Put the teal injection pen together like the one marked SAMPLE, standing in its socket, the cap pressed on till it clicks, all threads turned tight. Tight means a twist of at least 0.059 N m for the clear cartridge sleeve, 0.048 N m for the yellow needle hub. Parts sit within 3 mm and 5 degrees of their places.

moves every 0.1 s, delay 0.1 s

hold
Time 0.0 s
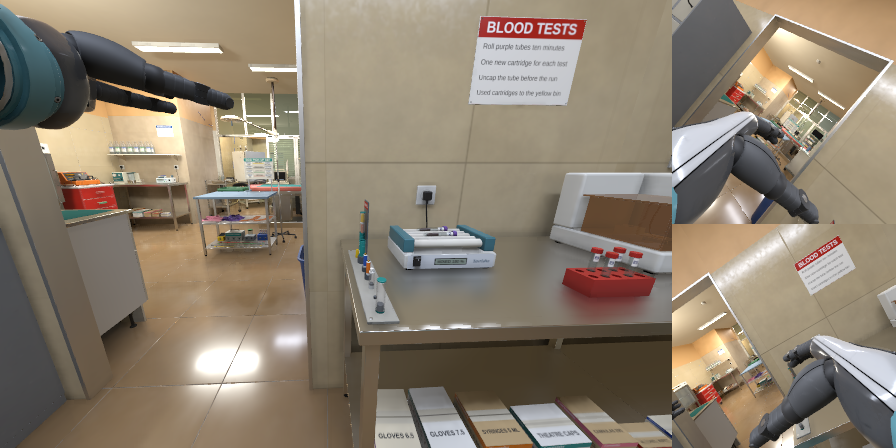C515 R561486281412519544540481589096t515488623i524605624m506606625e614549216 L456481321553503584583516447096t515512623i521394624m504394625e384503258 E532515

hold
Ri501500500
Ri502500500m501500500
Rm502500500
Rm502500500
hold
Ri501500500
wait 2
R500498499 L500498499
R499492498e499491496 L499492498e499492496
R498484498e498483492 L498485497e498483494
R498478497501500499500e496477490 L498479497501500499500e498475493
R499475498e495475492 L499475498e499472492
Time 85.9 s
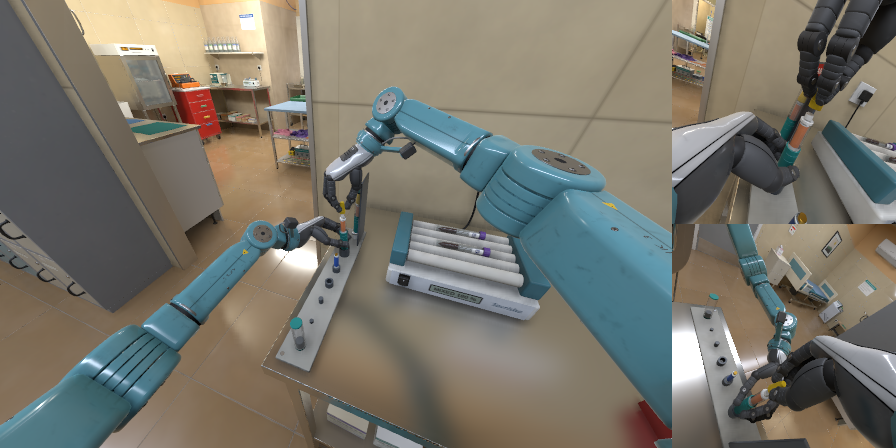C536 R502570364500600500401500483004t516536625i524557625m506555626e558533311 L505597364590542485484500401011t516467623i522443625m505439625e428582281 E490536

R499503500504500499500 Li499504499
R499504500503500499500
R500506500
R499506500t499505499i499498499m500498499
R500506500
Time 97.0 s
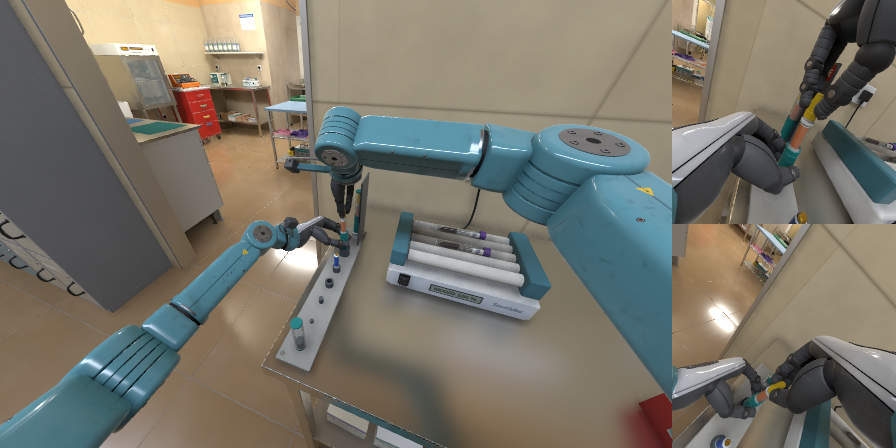C536 R503573364500600500532500595005t515534624i524554625m506555625e562527310 L505597364590542485484500401011t516467623i521443625m505439625e429582281 E490536

R500500499500458500500t500499500i500502500m500502500e536502496
R500501499500446500500t500498500i500503500m500503500
R499500499500443500500t500496500i500504500m500505500
R499500500500444501500t500495500i500509500m500507500
R499499501500447501500t500497500i499508499
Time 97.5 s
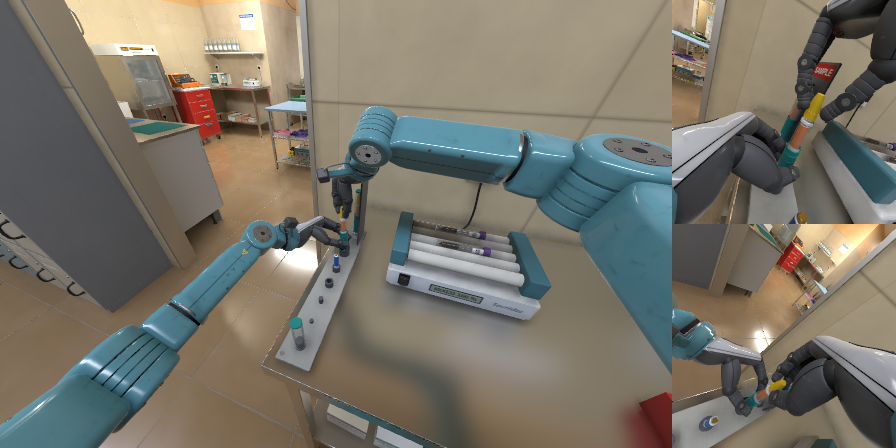C536 R503573364501600500455501589013t515531624i524559626m506559625e579532308 L505597364590542485484500401011t516467623i521443625m505439625e428582281 E490536

R499499501500449501500t500500501i500504500
R498499500500449501500
R499500500500451501500t500503500i500497500m500496500
R499500500500455500500t500506500i500495500m500495500
R499500501500458500500t500506500i500494500m500495500
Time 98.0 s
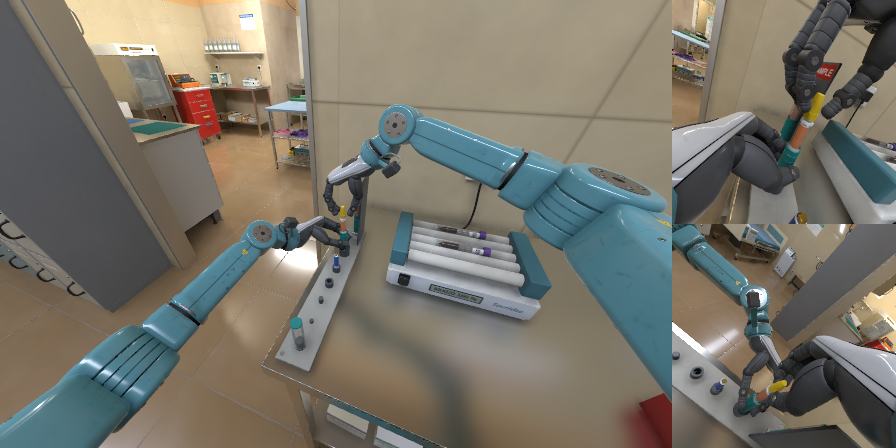C536 R503573364500600500402500520017t515531624i524563625m506562625e570539310 L505597364590542485484500401011t516467623i521443625m505439625e428582281 E490536

R499500500500465500500i500495500m500495500
R499500500500484500500t500505500i500494500m500495500
R499500500501505499500t500500499i500494500m500495500e509497499
R500500500501526499500i500494500m500499500
R500500500500540499500t500503499i500497500m500498499
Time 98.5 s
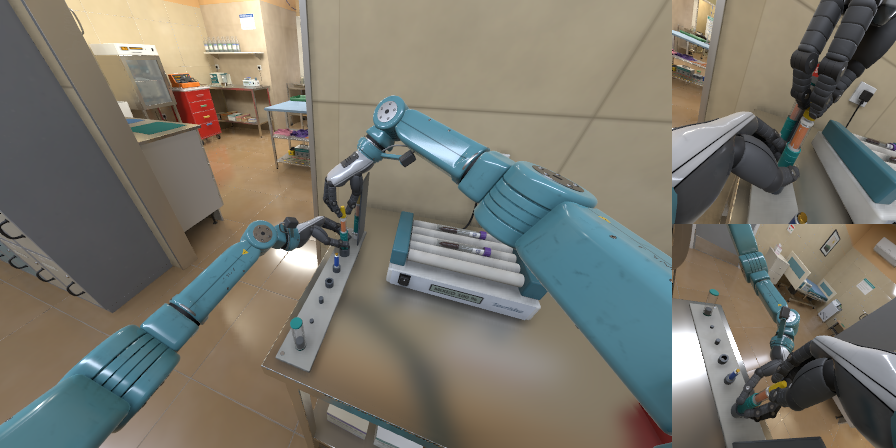C536 R503573364500600500400500492006t515535625i524555626m507556626e566538311 L505597364590542485484500401011t516467624i521443625m505439625e428582281 E490536

R500500500500547500500t501508498i499499499m500497498
R500500500501549500500t502510498i499499499m499495498e532487491
R500500500501550500500
R500500500501550501500
R499500500500550501500t501507498i499496498m500494497
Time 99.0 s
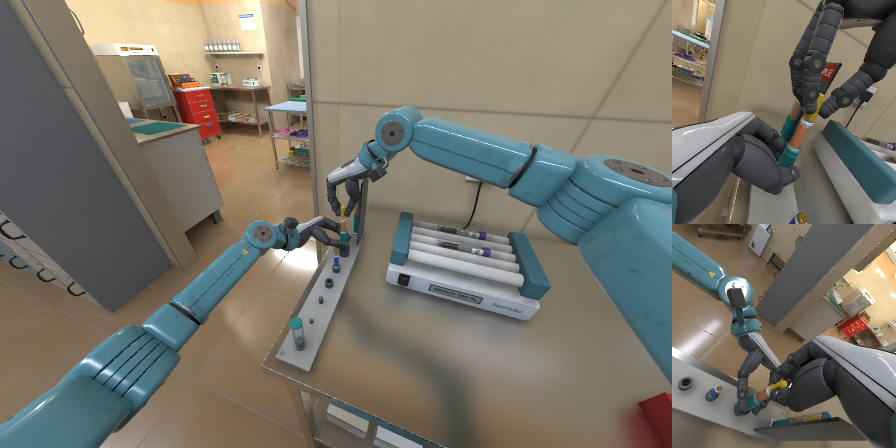C536 R503574364501600500428501570004t515537624i524555626m506557626e579533307 L505597364589542485484500401011t516467623i521443625m505439625e428582281 E490536

R499500500500553500500
R499500500500556500500
R499500500501557500500
R499500500501551500500t500505499i499498500m500497499
R499500500501528500500t500502500i500499500m500499500
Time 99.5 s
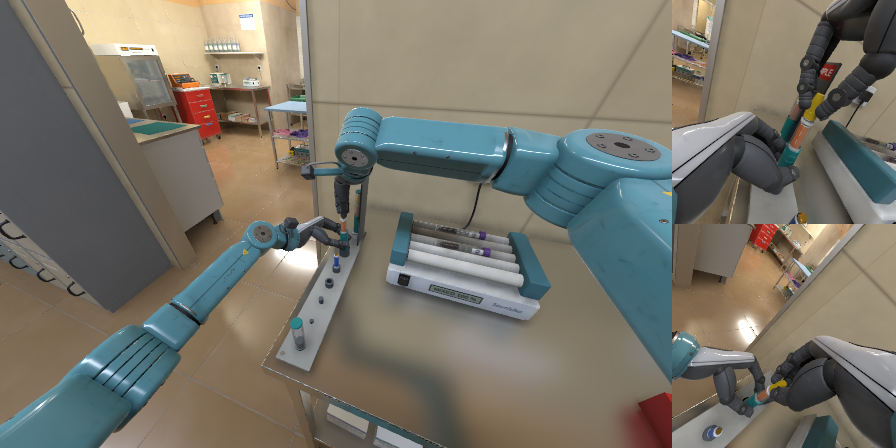C536 R503574364500600500517500599004t515537624i524555625m506556626e564528310 L505597364590542485484500401011t516467624i521443625m505439625e428582281 E490536

R499500500500500500500t500499500i500501500m500501500
R500500500499472500500i500502500m500502500e525500497
R500501500499453500500t500498500i500503500m500502500
R500500499500444500500t500498500i500503500m500503500
R500500500500442500500t500494500i500507500m500506500 Lt498493498i500505498m499507497
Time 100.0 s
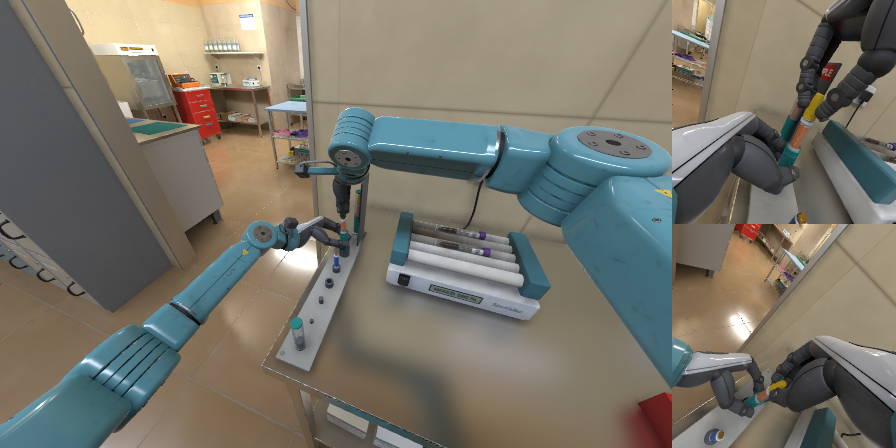C536 R503574364500600499487501599009t515534625i524558626m506558626e574530308 L505597364590542485484500401011t516467624i521443625m505439625e428582281 E490536

R499499500500445501500i500508499
R499499500500448501500t500497500i499505500
R499499501500449501500
R498500501500450501500i500499500m500500499
R498500500500452501500t500507500i500495500m500494500e472508507
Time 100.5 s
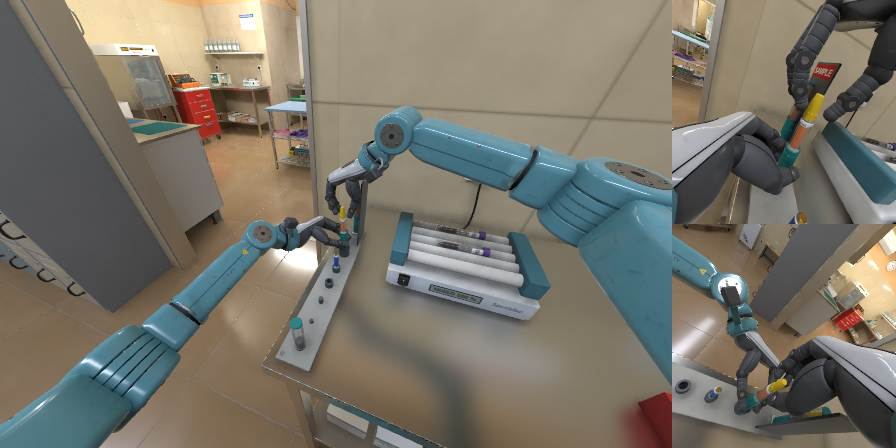C536 R503574364501600500411501546020t515530625i524565626m506564626e576539309 L505597364590542485484500401011t515467624i521443625m503439625e428582281 E490536

R499500500500456501500i500495500m500494500
R499499501500459500500t500507500i500495500
R499500500500473500500t500506500i500495500m500494500
R499500499501492500500t500506500i500495500m500494500
R500500500501514499500t500502499i500495500m500494499
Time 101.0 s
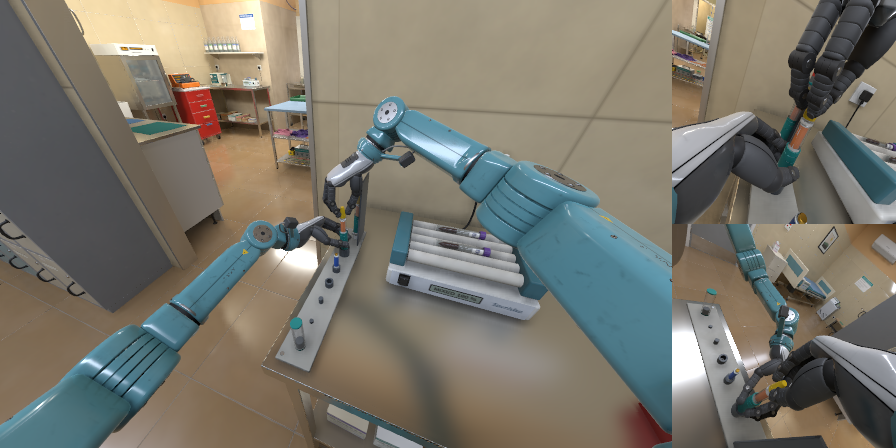C536 R503573364499600499402499483007t515535626i524558626m506557626e560538312 L505597364590542485484500401011t515467624i521443625m503439625e428582281 E490536

R500501500500533499500i500494500m500499499e542501496
R500501500500543499500t500508498i500498499m500496498
R500501500500548500500t501513497i499498499m499495498
R500501500501549500500t502513497m499494498
R500501500501550501500m499493497
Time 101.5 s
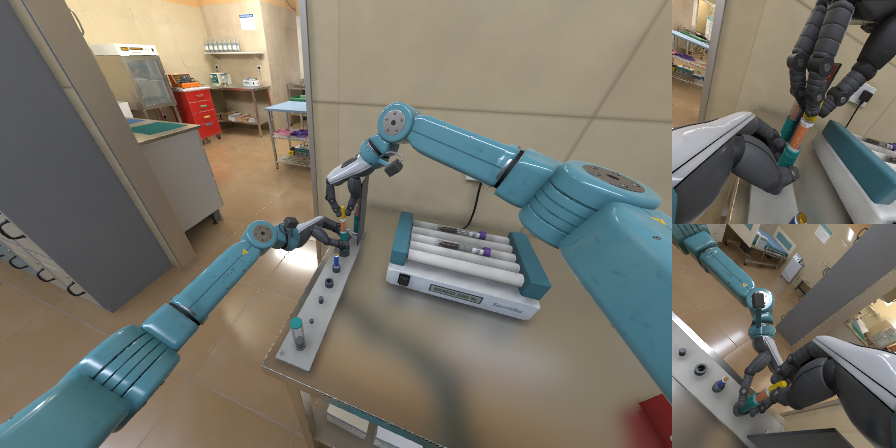C536 R503573364501600499411501546004t514537625i524555626m507556627e578536308 L505597364590542485484500401011t515467624i521443625m503439625e428582281 E490536

R499501500500550501500i499496498
R499501500500552500500t502510497m500493497
R499501500500554500500
R499501501500557500500
R499501501500558500500e456489505
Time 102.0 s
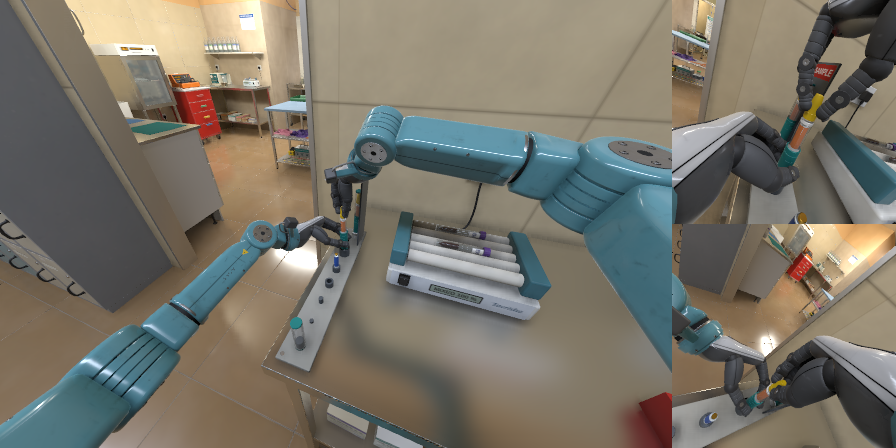C536 R503573364500600500485500599004t515537625i524556625m507556627e571529309 L505597364590542485484500401011t515467624i521443625m503438625e428582281 E490536

R499500500501543499500t501505499i499498500m500497499
R499500499501517499500t500501500i500501500m500501500
R499500500500488500500t500499500
R500501501499463500500t500499500i500502500m500502500
R500501500499448500500t500498500i500502500m500503500
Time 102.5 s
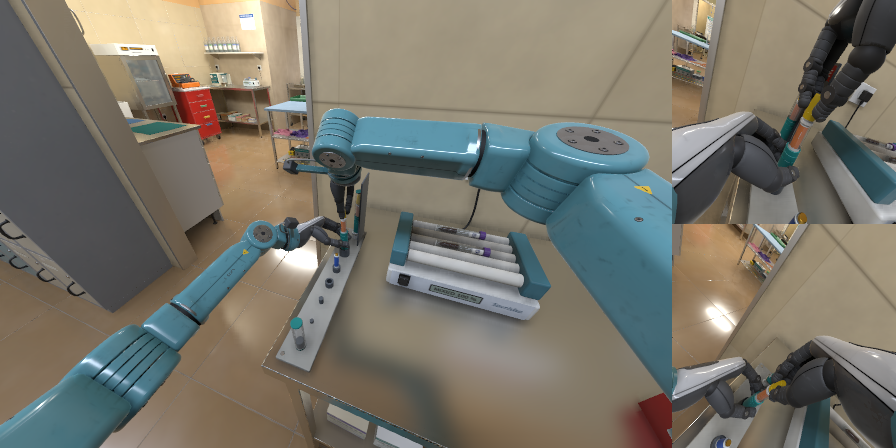C536 R503574364500600500517500599006t515535626i524557625m506557627e568528309 L505597364590542485484500401011t515467624i521443625m503438625e428582281 E490536

R500501500499443500500t500498499i500503500m500504500e538512494
R499499500500444501500t500492499i500508500m500507500
R499499500500446501500t500494499m500505499
R499499501500448501500t500496499i500505500
R499499501500450501500i499500500
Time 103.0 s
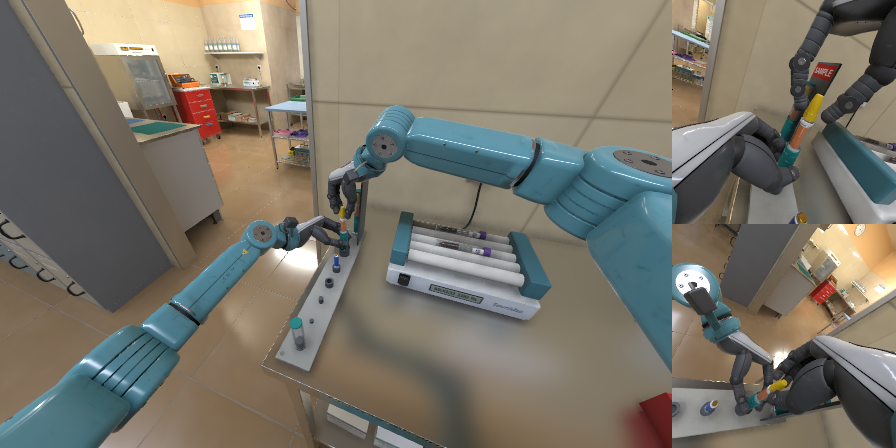C536 R503573364501600500428501569020t515529625i524565626m507564626e579535308 L505597364590542485484500401011t515467624i521443625m503438625e428582281 E490536

R499500500500451501500t500505500i499497500m500496500
R499500500500454501500t500506500i500494500m500494500
R499500500500457500500i500494500
R499500500500462500500t500505500i500494500m500494500
R498500500501476500500t500504500i500494500m500494500
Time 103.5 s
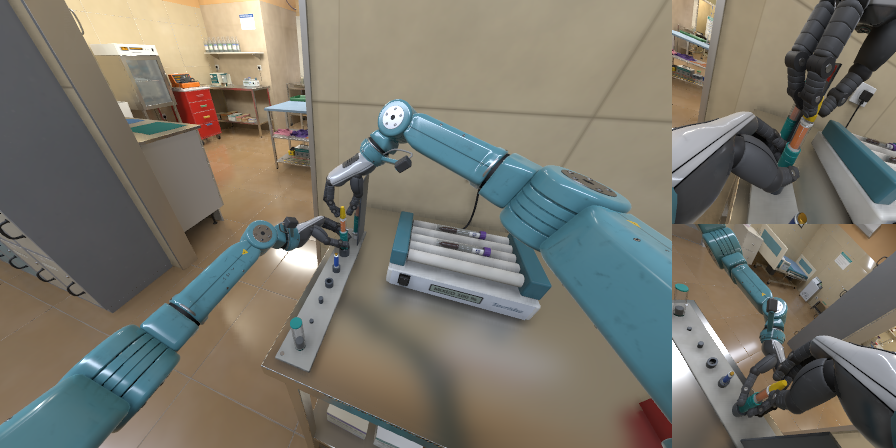C536 R503573364499600499400499493010t515534624i524559626m507559626e561539312 L505597364590542485484500401011t515467624i521443625m503438625e428582281 E490536

Rt500504500i500494500m500494500
R500500500t500500499i500494499m500500499
R500500500500500499500t500504498i499498499m500497498
Rt501509497i499498498m499495497
Rt500507498i499499499m500496498
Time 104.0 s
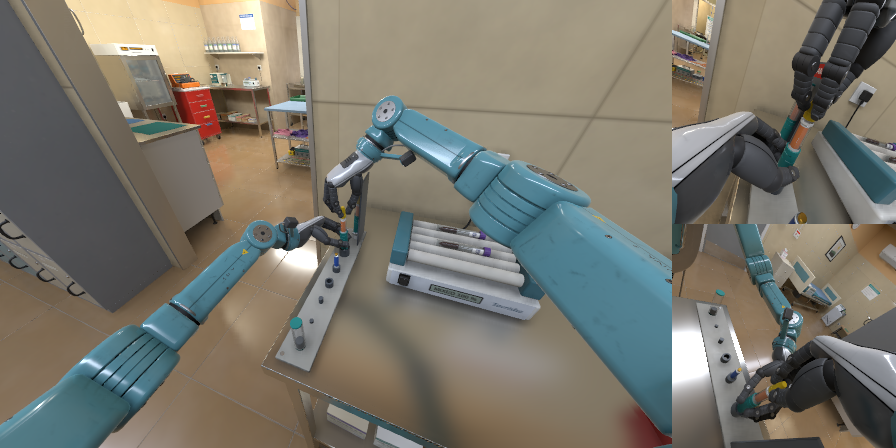C536 R503573364500600500402500479005t515535624i524555626m507556626e558538312 L505597364590542485484500401011t515467624i521443625m503438625e428582281 E490536

R500500500500503499500
R499500500500506500500t500505499e511498499
R499500501500516500500
R500500501500531500500
R500500500500542500500
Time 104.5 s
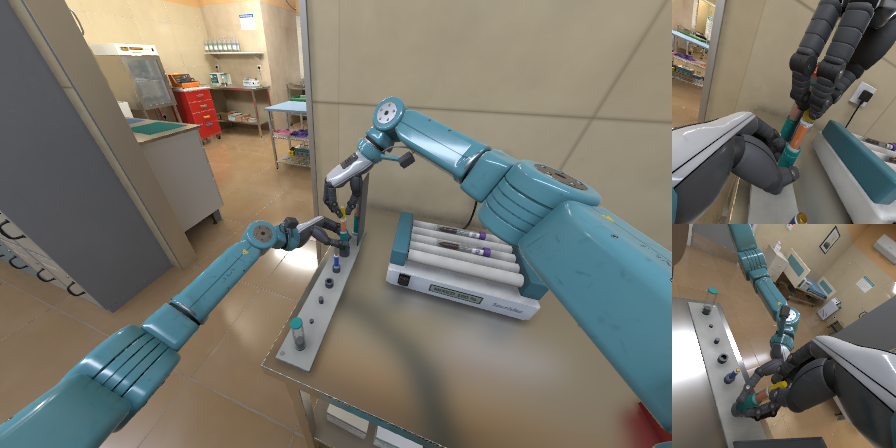C536 R503574364500600500400500496005t515535624i524555625m507556626e567539311 L505597364590542485484500401011t515467624i521443625m503438625e428582281 E490536

R500500499500547500500t501506498m499495498
R499500499500549500500t501507498i499497499e528485492
R499500500501550500500m499494498
R500500500501550500500
R500500500500551501500
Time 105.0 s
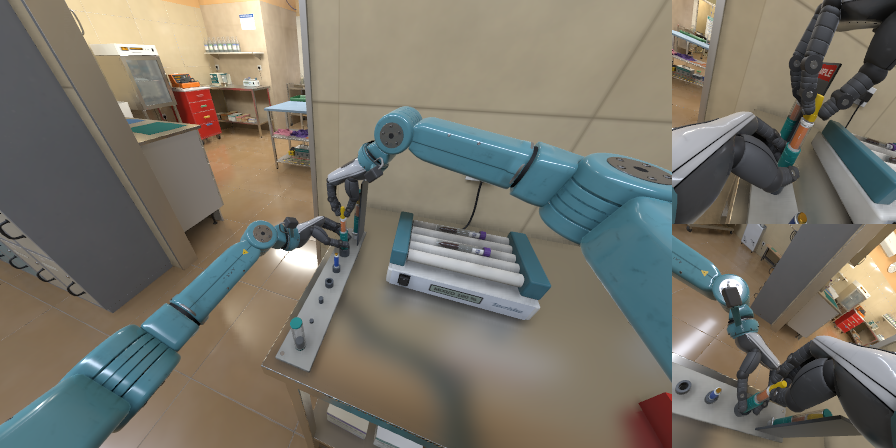C536 R503574364501600500432501573005t515536624i524555625m506556626e579532307 L505597364590542485484500401011t515467624i521443625m503438625e428582281 E490536

R499501500500554501500
R499501500500557500500
R499500500500558500500
R499500500501546500500t500504499i500498500m500497499
R499500500501520499500t500501500i500499500m500499500
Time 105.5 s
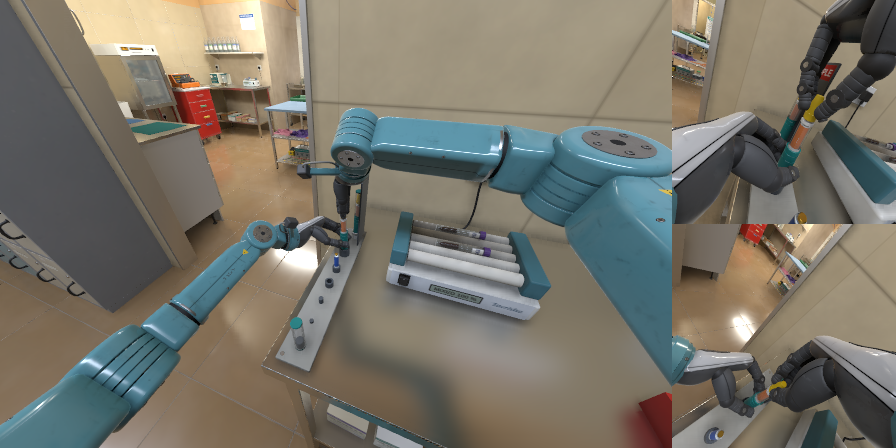C536 R503574364499600500523500597005t515536624i524555625m506556626e563527310 L505597364590542485484500401011t515467624i521443625m503438625e428582281 E490536

R500500500500491499500t500499500i500501500m500501500
R500500500499464500500t500499500i500502500m500502500e531503497
R500501500499448500500t500498500i500503500m500503500
R500500499499443500500t500498500i500503500m500504500
R499500500500443501500t500494500i500508500m500507500
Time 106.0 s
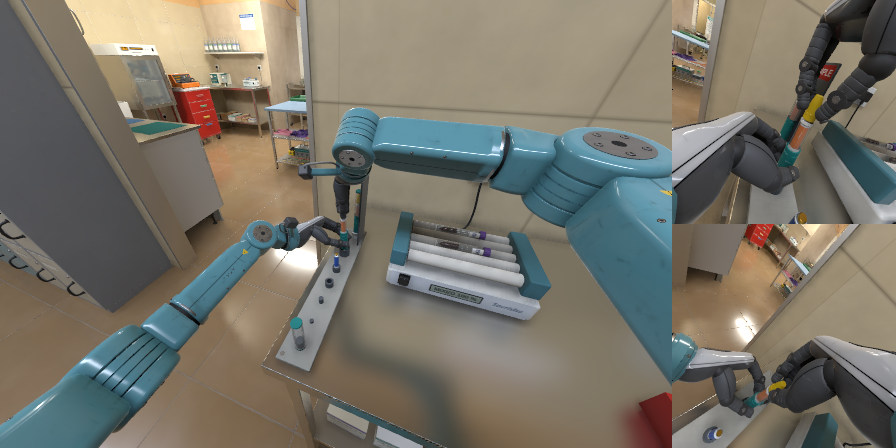C536 R503574364501600499480501598010t515533625i524558626m506558626e575530308 L505597364590542485484500401011t515467624i521443625m503438625e428582281 E490536

R498499500500446501500t500496499i500508499e517514497
R499499501500449501500t500498499i500505499m500504499 Lt499492498i500504499m501508496
R499499501500450501500i500501500
R499500500500450501500t500502500m500497499
R499500500500453501500t500504500i500496500m500495500
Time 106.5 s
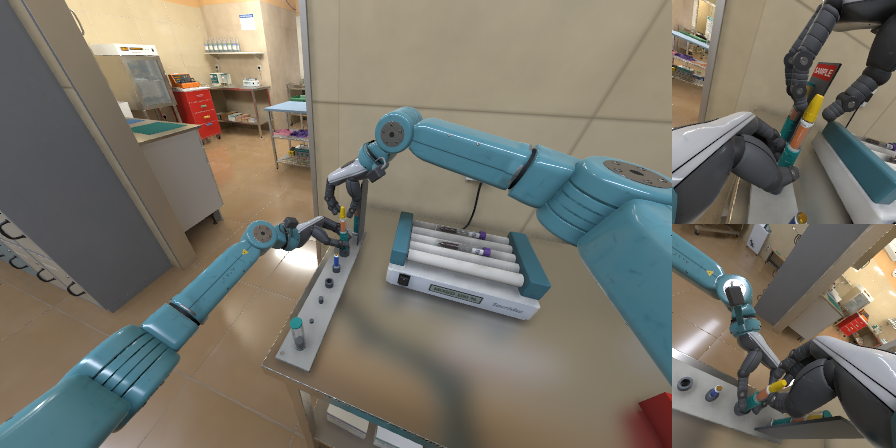C536 R503574364501600500409501541020t515530624i524565625m506564625e575538309 L505597364590542485484500401011t515467624i522443625m504439625e428582281 E490536

R499500500500457501500i500495500
R499500500500462500500t500504500i500495500m500496500
R499500500500478500500i500495500m500495500
R499500500501498499500t500503500i500495500m500495500
R500500501501521499500t500498500i500495500m500495500e529500498
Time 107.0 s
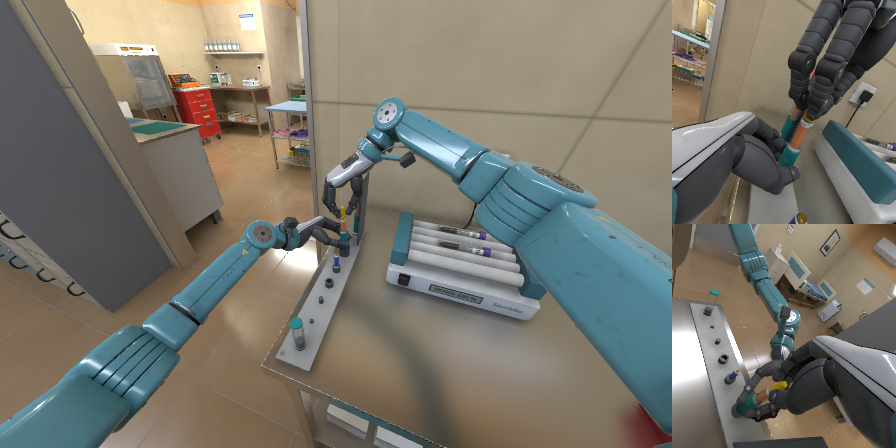C536 R503574364499600499401499483009t516534624i524558625m506557625e561539312 L505597364590542485484500401011t515467624i522443625m504439625e428582281 E490536

R500501500500537499500i500495500m500499500
R500500500500545500500t499500500i500499500
R500500500500548500500t500505499i499498499m500498499
R500500500501550500500t500508498i499498498m500496498e523483493
R500500500501550500500i499498499
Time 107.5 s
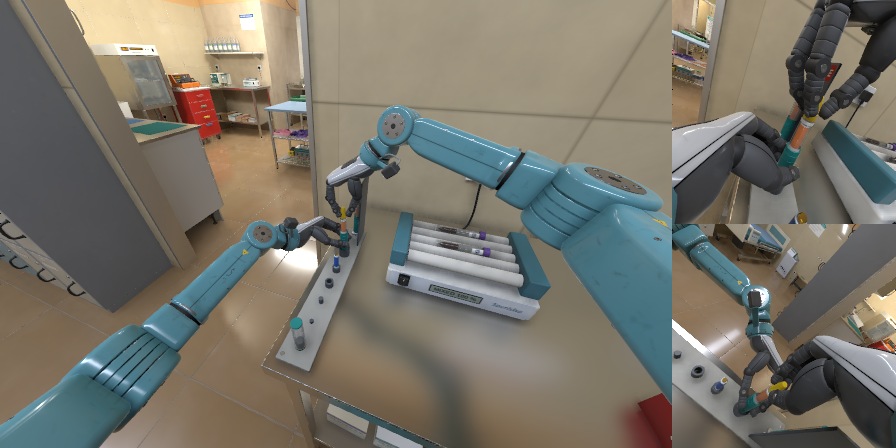C536 R503574364501600499414501551006t515534624i524554625m507556626e578535308 L505597364590542485484500401011t515467624i522443625m504439625e428582281 E490536

R500500500501550501500
R499500500500552501500m499495498
R499500500500555500500
R499500500501557500500
R499500500501556500500t500504499m500496498
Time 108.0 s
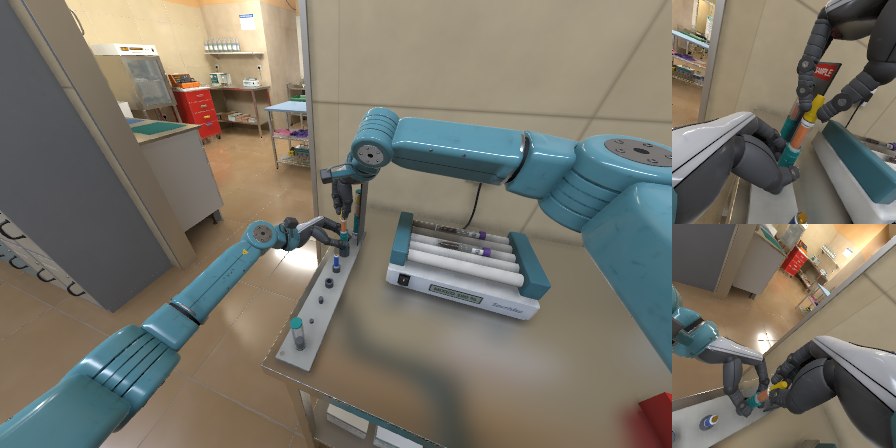C536 R503574364500600499491501600005t515535624i524554625m506556626e570528309 L505597364590542485484500401011t515467624i522443625m504439625e428582281 E490536

R499499500501536500500t500502500i500499500m500498500
R499500499500509499500t500499500i500501500m500501500
R500500500499479500500i500502500m500502500e518499498
R500500500499457500500t500499500i500502500m500503500
R500500499500445500500t500498500i500503500m500503500
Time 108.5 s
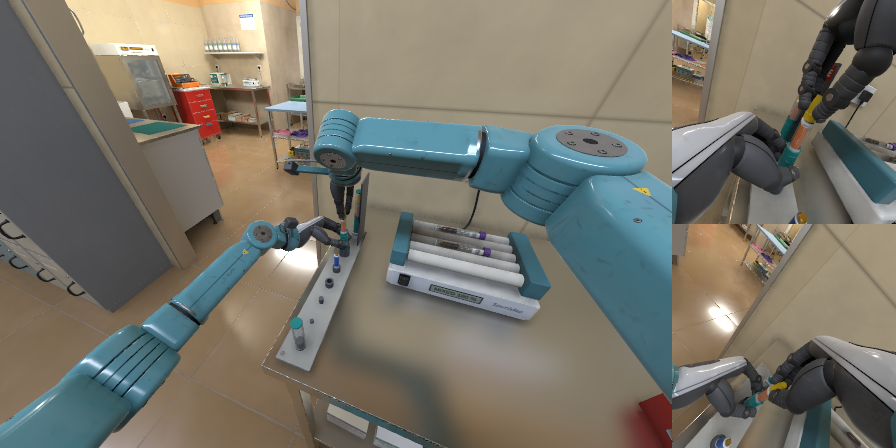C536 R503574364500600499512501599008t515533624i524556625m506557626e569528309 L505597364590542485484500401011t515467624i522443625m504439625e428582281 E490536

R500501499500442500500t500495500i500505500m500505500
R499500500500444501500i500508500m500506500e525515496
R499499500500447501500t500498500i500508500
R499499501500449501500i500504500m500502500
R499499501500450501500
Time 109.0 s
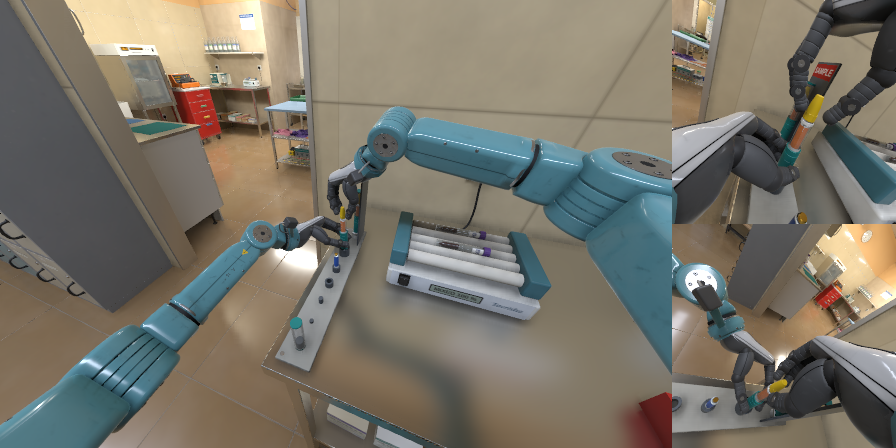C536 R503574364501600500424501565020t515529624i524565625m506564626e579536308 L505597364590542485484500401011t515467624i522443625m504439625e428582281 E490536

R499500500500451501500t500504500i500496500m500495499
R499500500500455501500t500505500i500495500m500494499
R499500501500459500500i500495500 Lt500492498
R499500500500467500500t500504500i500495500m500495500
R498500500500486500500t500504500i500495500m500496500
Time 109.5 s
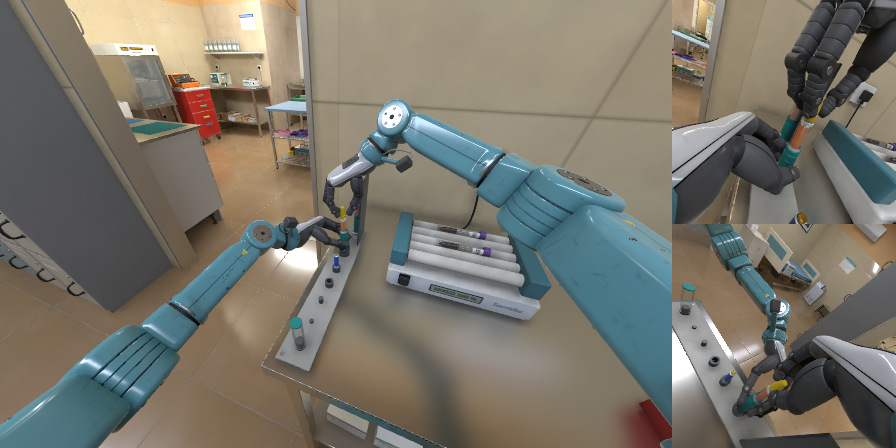C536 R503574364500600500401500490010t515534624i524560625m506558625e561539312 L505597364590542485484500401011t515467624i522443625m504439625e428582281 E490536

R499500500500508499500i500495500m500496500e511498499
R500500500501528499500t500499500i500495500m500495500
R500500500501540500500t500501500i500497500m501500500
R500500500500546500500t501505499i499498499m500498499
R500501500500548500500t501509497m500498498e530486491
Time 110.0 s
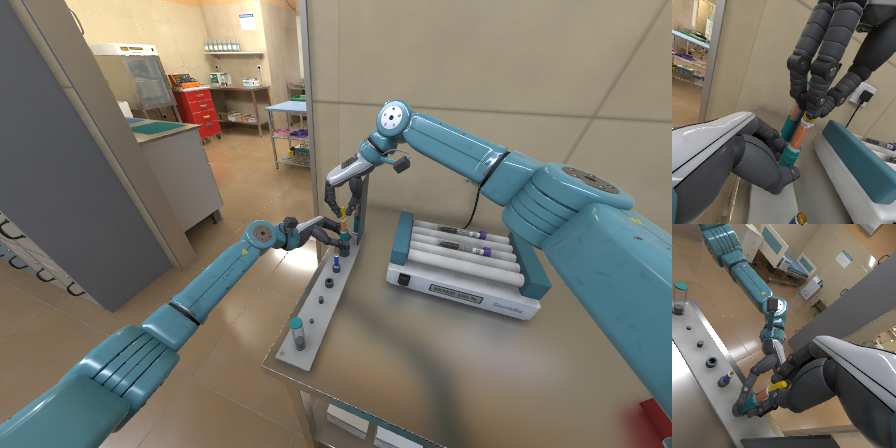C536 R503574364501600500403501524006t515534625i524555626m507555626e575538309 L505597364590542485484500401011t516467624i522443625m504439625e428582281 E490536

R500501500501548500500
R500500500501549501500t501507498i499498499
R499500500500550501500i499497499m499496498
R499500500500553500500
R499500500500556500500
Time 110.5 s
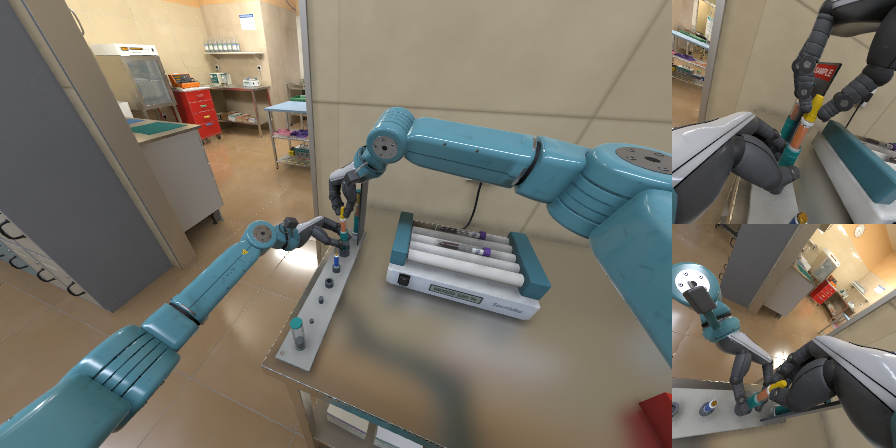C536 R503574364500600499458501591005t515536624i523556626m506556625e576529308 L505597364590542485484500401011t516467624i522443625m504439625e428582281 E490536

R499500500501557500500
R499500500501551500500t501504499i500498499m500497499
R499499500501528500500t500501500i500499500m500499500
R499500500500500500500t500499500i500501500m500501500
R500500500499472500500t500499500i500502500m500502500
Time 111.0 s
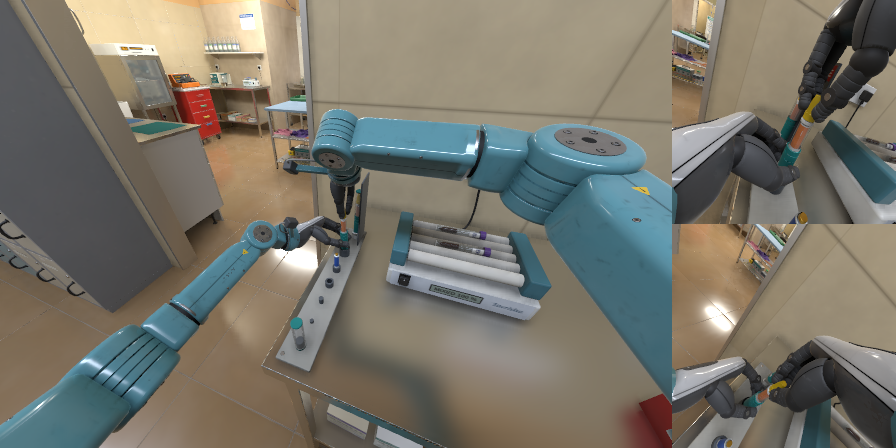C536 R503574364500600500531500595006t515535625i524556626m506556625e563527310 L505597364590542485484500401011t516467624i522443625m504438625e428582281 E490536

R500500500499453500500t500498500i500503500m500503500e539504495
R500500499500444500500t500498500i500503500m500504500
R499500499500442500500t500495499i500506500m500506500
R499500500500445501500t500496500
R499499501500448501500t500498500
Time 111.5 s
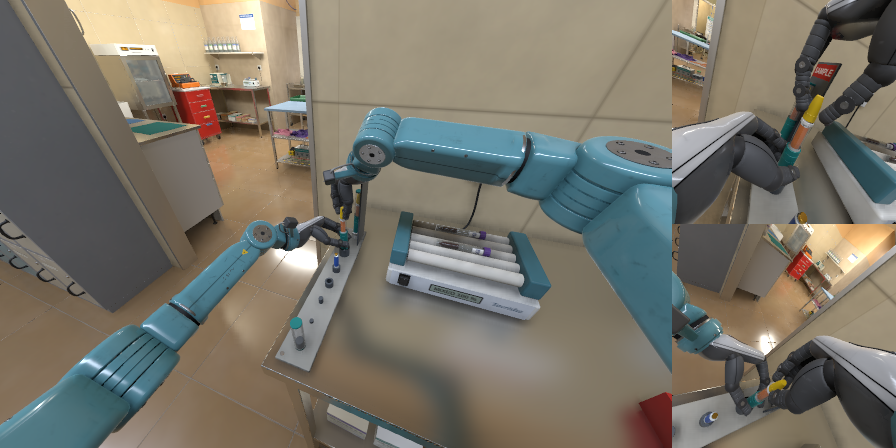C536 R503574364501600499448501585015t515531624i524561625m506561625e579533308 L505597364590542485484500401011t516467624i522443625m504439625e428582281 E490536

R499499501500450501500
R499500500500450501500
R499500500500452501500t500506500i500495500m500495500
R499500500500455500500t500506500
R499500500500458500500t500506500i500494500
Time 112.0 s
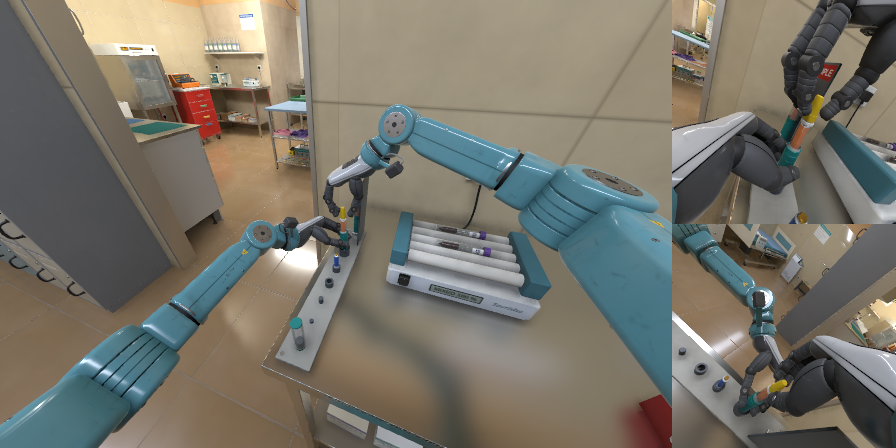C536 R503574364500600500401500514014t515532625i524562626m506562625e568540311 L505597364590542485484500401011t516467624i522443625m504439624e428582281 E490536

R499500500500470500500t500505500i500494500m500495500
R499500500t500503500i500494500m500495500
R499500500501497499500t500500499i500494500m500495500
Rt500504499i500498499m500499499
Rt501508497i499498498m500498498
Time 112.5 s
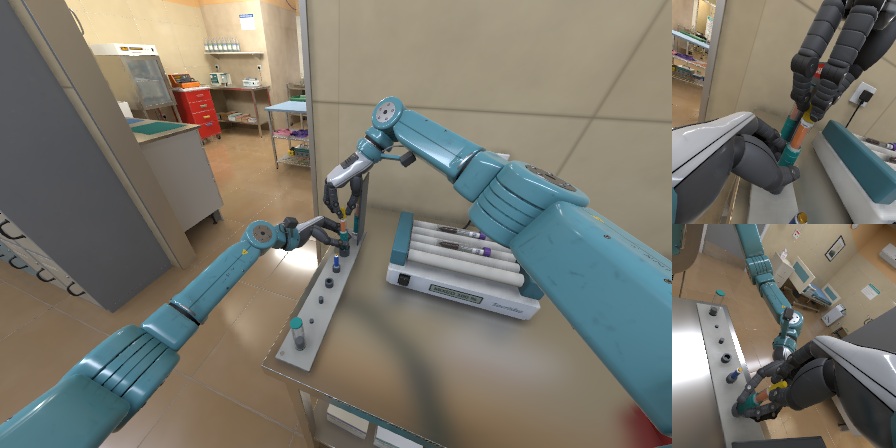C536 R503574364500600500402500479006t515534625i524554626m506556626e558538312 L505597364590542485484500401011t516467624i522443625m504439625e428582281 E490536

R500500501500502500500t501514496i499497498m500497498
R500500500500505500500t501518494i498494497m500494497
R499500500500512500500t501519493i498492497m500492496e520499499
R499500500500527500500i498491497
R499500500500540500500t502518494i498492497
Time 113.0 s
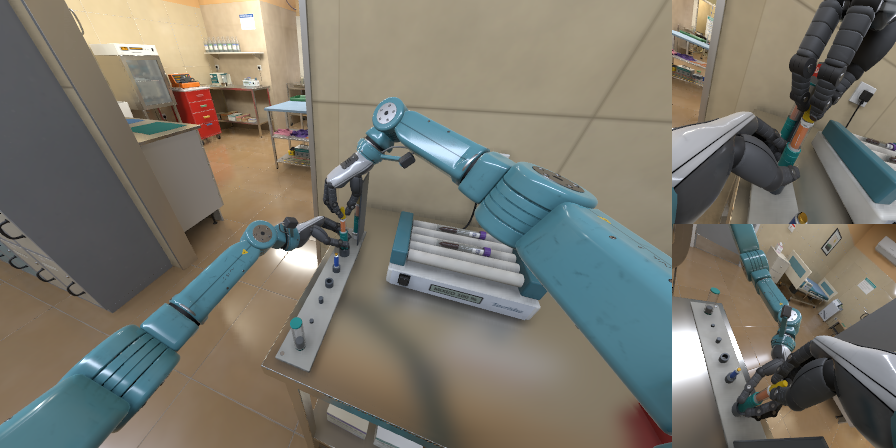C536 R503574364500600500400500492003t515537624i524554625m507557625e566539311 L505597364590542485484500401011t516467624i522443625m504439625e428582281 E490536

R499500500500545500500
R499500500500547500500m499491496
R499500500500548500500e519482493
R499500499500548501500
R499501500500548501500e496490500
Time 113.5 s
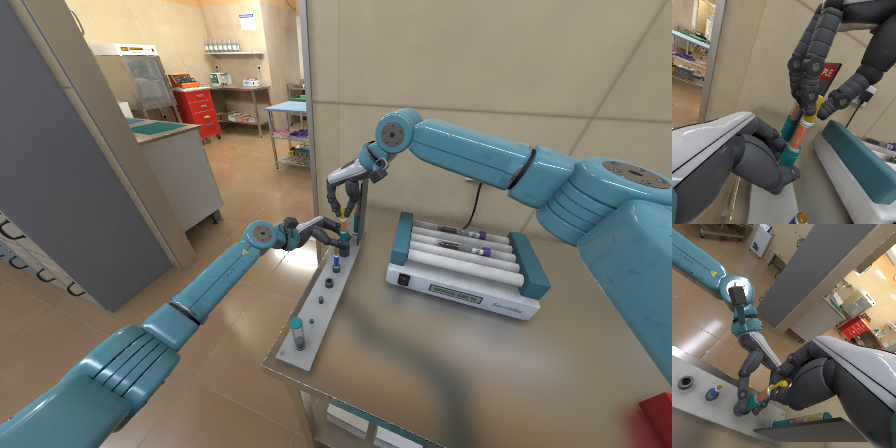C536 R503574364501600500427500568003t515537625i524554625m507557625e580532307 L505597364590542485484500401011t516467624i522443625m504438625e428582281 E490536

R499501500500551500500
R499501500500555500500
R499500500500557500500
R499500500500555500500t502514495i499494498m499492496
R499500500500534500500t501506498i500498499m500497498
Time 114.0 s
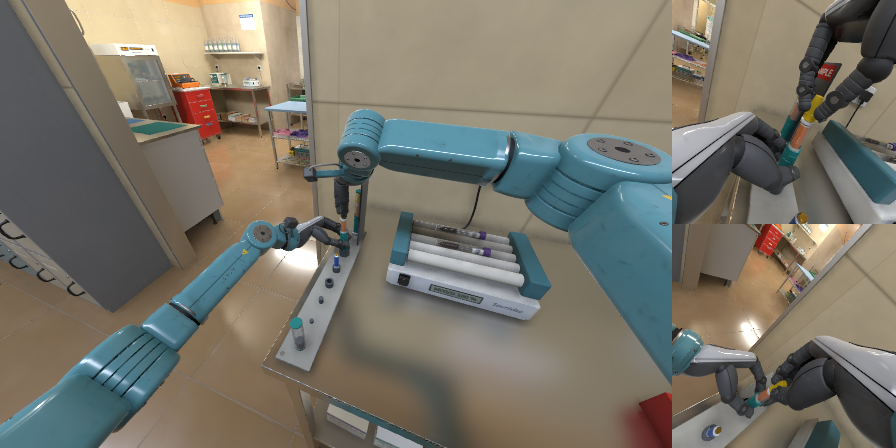C536 R503574364500600500513500599003t514537625i524554625m506557626e565529310 L505597364590542485484500401011t516467624i522443625m504439624e428582281 E490536

R499500499500507499500t500499500i500501500m500501500
R500501499499477500500t500499500i500502500e520500498
R500501500499455500500t500498500i500502500m500502500
R501501500499445500500t500498500i500502500m500503501
R500501500499443500500t500495500i500506500m500506500
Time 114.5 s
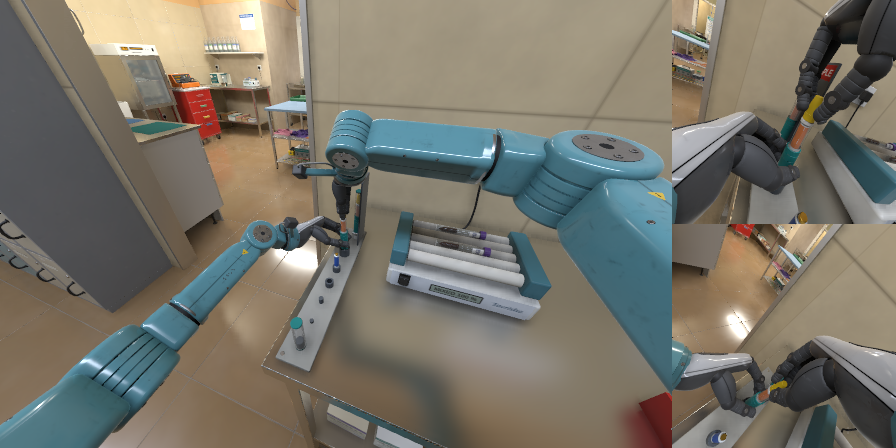C536 R503574364500600500490500599008t515534625i524556625m506558625e574531309 L505597364590542485484500401011t516467624i522443625m504438624e428582281 E490536

R499500500500445501500t500494499i500508500e522512496
R499500500500448501500t501498500i500505500m500501500
R500499501500450501500t501507500i500496500m500495500
R499500501500450501500t501506500i500495500
R499500500500459501500t500507500i500495500m500494500
